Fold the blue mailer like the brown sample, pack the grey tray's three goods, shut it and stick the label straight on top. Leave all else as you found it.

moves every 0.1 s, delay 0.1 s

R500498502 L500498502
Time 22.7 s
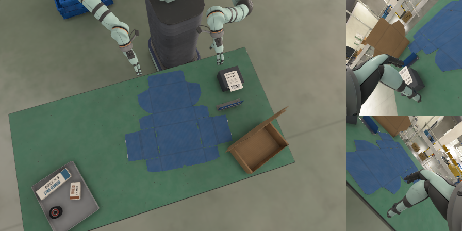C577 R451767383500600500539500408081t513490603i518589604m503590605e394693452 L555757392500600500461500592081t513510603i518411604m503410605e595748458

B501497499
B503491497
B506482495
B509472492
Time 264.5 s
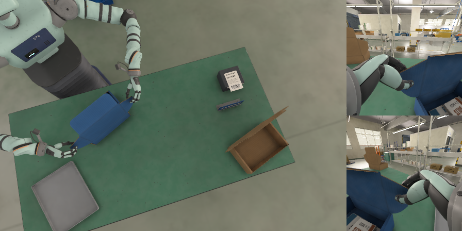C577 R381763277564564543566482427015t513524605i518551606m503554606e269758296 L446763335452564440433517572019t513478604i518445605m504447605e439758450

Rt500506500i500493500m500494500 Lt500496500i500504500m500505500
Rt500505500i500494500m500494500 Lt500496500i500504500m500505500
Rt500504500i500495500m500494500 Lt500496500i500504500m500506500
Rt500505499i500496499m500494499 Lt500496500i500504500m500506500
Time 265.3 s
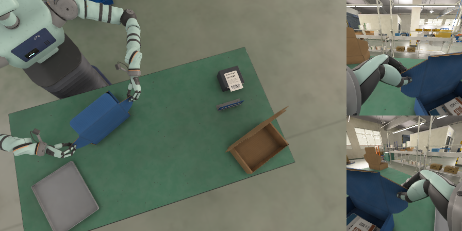C577 R381763277564564543566482427000t513532604i518543606m503543604e269758296 L446763335452564440433517572001t513469605i518455606m504456605e439758450

Lt501495498i500503498m500503499
Ri499488495 Lt501490496i499507496m500505498
Rt502515494 Lt502485493i499510494m500507497
hold
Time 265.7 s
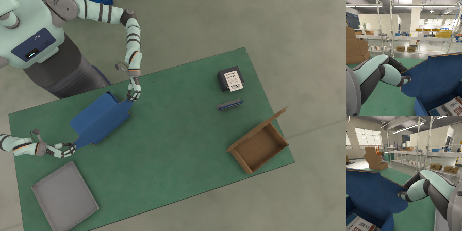C577 R381763277564563543566482427000t513533604i516543606m504543604e269758296 L446763335452564440433517572000t513468604i518456605m504457605e439758450

Li499510496
hold
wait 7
R498499502500501500500 L499498502500498500500
R497499503500505500500 L498498503500495500500
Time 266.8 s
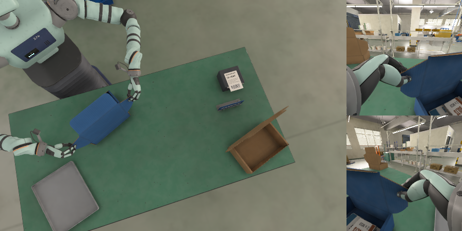C577 R381763277564563543566482427000t513533604i518543606m504543604e268758296 L446763335452564440433517572000t513467604i518456605m503458605e439758450

R496499504500510500500 L496498504500491500500
R496499506500514500500 L495499505500487500500
R495499507499516500500 L494499505500484500500
R495499507500517500500 L494499504500483500500
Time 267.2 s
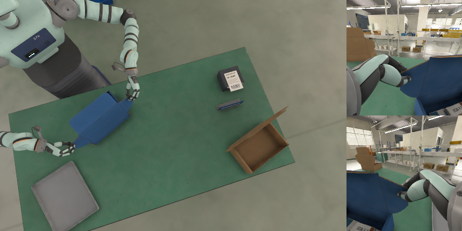C577 R380763278570564531553482417000t513533604i518543606m504544605e266762298 L444763337462564433422517560000t513467604i518457605m503457605e437762451

R496499508500518500500t501514494m500495497 L493499504500483500500
R496500510500518500500 L491499505500483500500t502486495i499508496m501508496
R496500512500517500500 L489499505500483500500
R496500514500517500500 L487499505500483500500
